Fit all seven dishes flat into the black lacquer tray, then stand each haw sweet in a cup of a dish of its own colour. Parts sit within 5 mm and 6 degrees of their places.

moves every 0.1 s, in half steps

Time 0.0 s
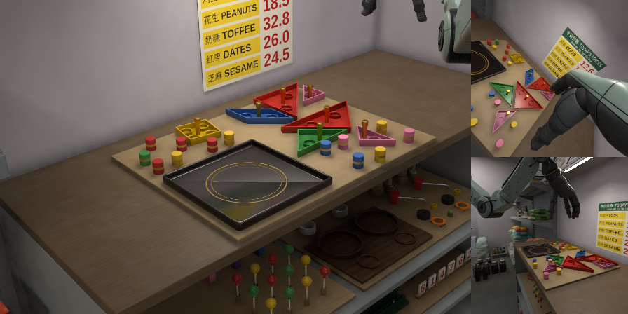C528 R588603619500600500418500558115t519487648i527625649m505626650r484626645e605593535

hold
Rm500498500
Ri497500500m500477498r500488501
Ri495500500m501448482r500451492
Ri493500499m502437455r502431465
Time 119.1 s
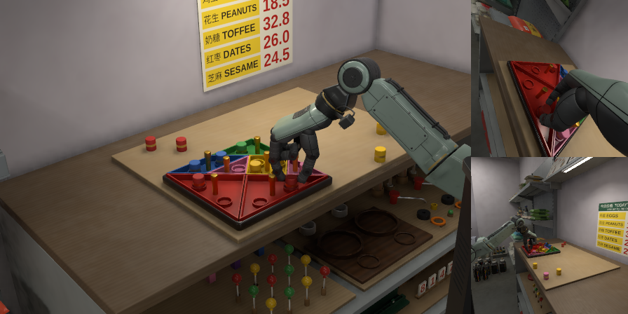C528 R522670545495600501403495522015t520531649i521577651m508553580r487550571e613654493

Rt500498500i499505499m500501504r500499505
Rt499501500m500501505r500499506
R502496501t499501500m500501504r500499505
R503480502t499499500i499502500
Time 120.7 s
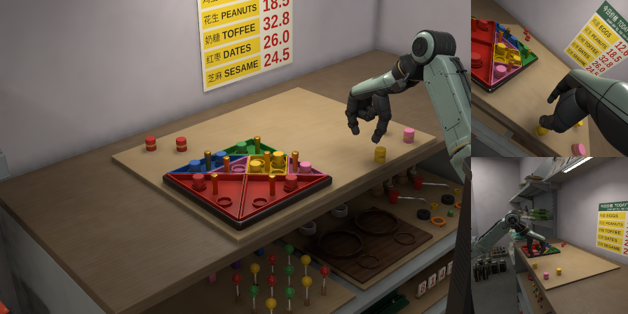C528 R568662579496600503429495570020t519529649i520584650m508552590r487548580e613654490

R589500569502532497500
R590502568502532497500
R587506566501532498500
R582510563501532498500
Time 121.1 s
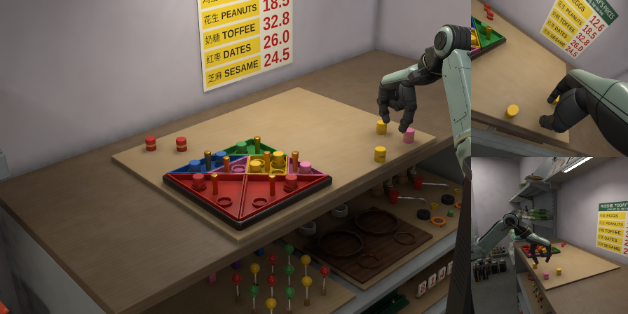C528 R590663595497600504451495587020t519529649i520584650m508552590r487548580e612654497

R569514553501526498500
R541522533501514498500
R515524513501506498500
R503514502
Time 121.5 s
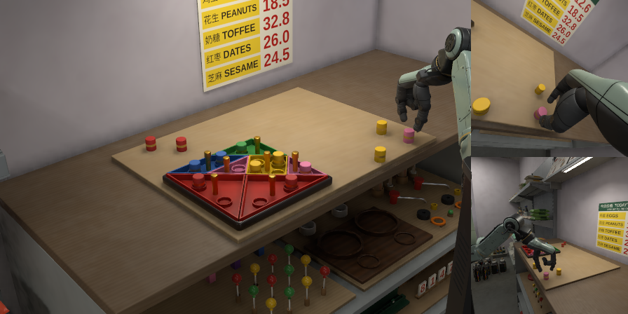C528 R600667603497600504462495592020t519529649i520584650m508552590r487548580e612653500

hold
hold
hold
R499512502t500504500i500497500
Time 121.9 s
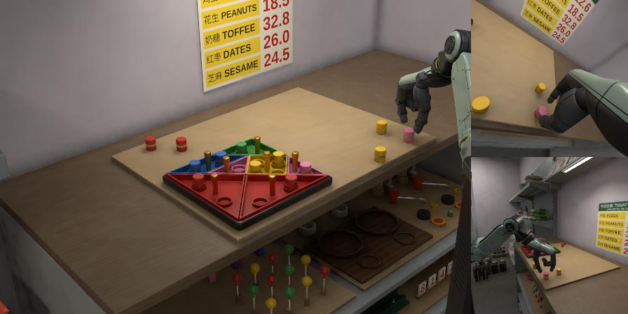C528 R600668603498600504462495592020t519529649i520584650m508552590r487548580e612654499

R499524502t500506500i501495500
R500524500i501495500
R500516500t500505500i501495500
Rt500505500i500495500
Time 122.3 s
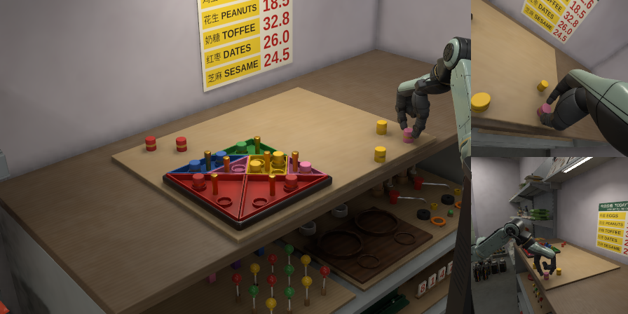C528 R600672603498600505462495592012t520535649i521579650m508552590r487548580e612654497

R500502500t500501500i500495500
Rt500503499i500497499m500500499
Rt500505498i500495498m500500497r500500497
Rm500500496r500500496
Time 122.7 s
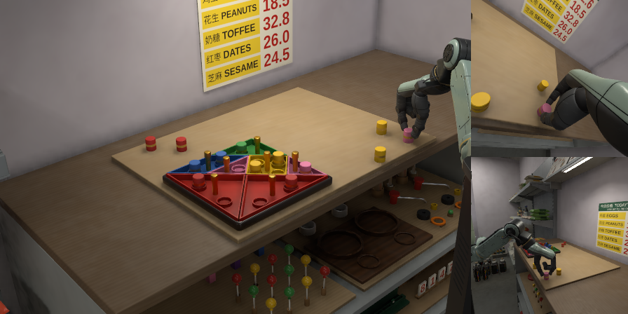C528 R600672603498600505462495592010t519536649i521577650m508552588r487548578e612654497

Rt501507499i501494499m500500496
R500498500m500500496r500500497
R498484499m500500496r500500497
R492468498
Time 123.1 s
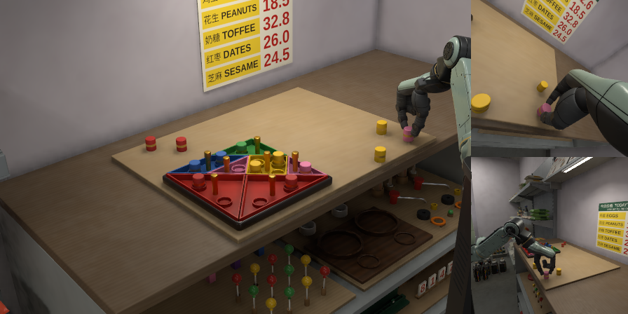C528 R600670603498600505462495592010t520536649i521577650m508553582r487548574e612654497

R471448490t500506498m500500497r500501498
R448436482
R427446474
R409464469498500499500r499501499
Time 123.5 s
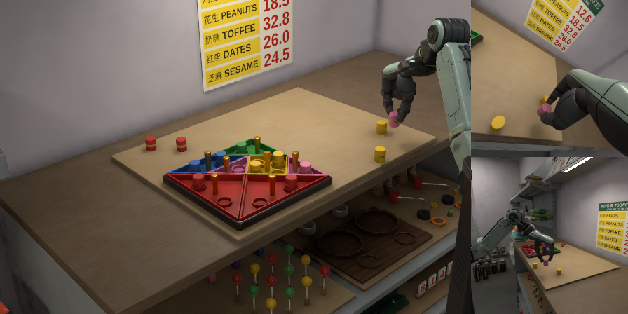C528 R587658598498600505462495593010t519536649i521577650m508553580r487549572e612653501

R402480467
R400490466
R402496467
R402498467
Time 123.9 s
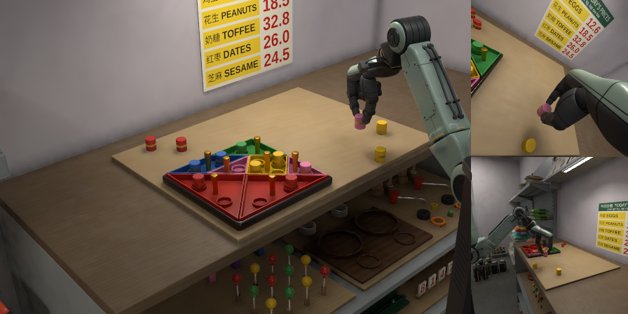C528 R567656592499600504462496593010t519536649i521577650m508553580r486550571e609653501

R402500467
R402500467
R400500466
R400500466
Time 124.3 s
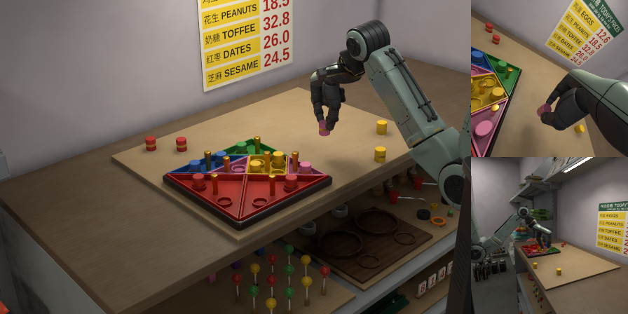C528 R545656584499600504463496593010t519536649i521577650m508553580r486550571e604653503

R400500466
R403500465
R403500465
R402500467
